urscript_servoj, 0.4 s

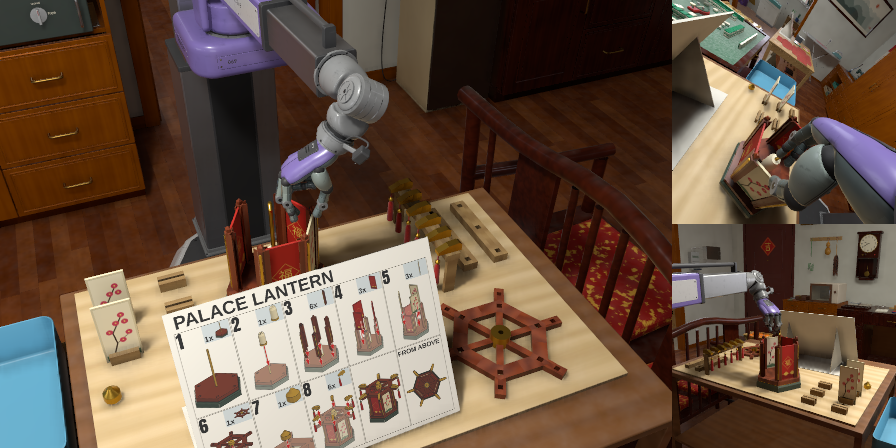R joints -3 92 221 -33 -100 107, 746 -68 1022, 6 4 -100, -28 -96 -5, 24, tips 16 29 122, 23 70 123, 6 66 122, -8 31 78, -18 32 70. Torso joints 703. Base. Camera 1677 -376 1803, -72 28 -64, 37 93 -1
servoj([-0.0485, 1.6059, 0.221, -0.5783, -1.7467, 1.8599])
rq_move(190)
set_thumb([0.016, 0.029, 0.122])
set_index([0.023, 0.070, 0.123])
set_middle([0.006, 0.066, 0.122])
set_ring([-0.008, 0.031, 0.078])
set_little([-0.018, 0.032, 0.070])
set_torso([0.703])
set_base([0.000, 0.000, 0.0000])

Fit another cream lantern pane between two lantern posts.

servoj([0.0875, 1.6425, 0.195, -0.5827, -1.5044, 1.4015])
rq_move(192)
set_index([0.023, 0.067, 0.123])
set_ring([-0.009, 0.031, 0.077])
set_little([-0.017, 0.032, 0.071])
set_base([0.000, 0.000, 0.0001])
